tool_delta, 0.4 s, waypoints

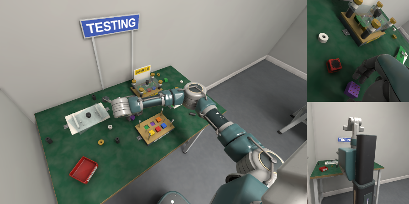R -44 655 461, 0 100 0, 46 0 89, 38, tips 15 20 124, 24 73 125, 6 73 125, -10 40 66, -21 39 60. Base. Camera 1460, 9 75 66, 99 -12 0

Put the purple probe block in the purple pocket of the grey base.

R501500506500500500493t500504500i500496500m500496500r500499500l500500500 B500500500
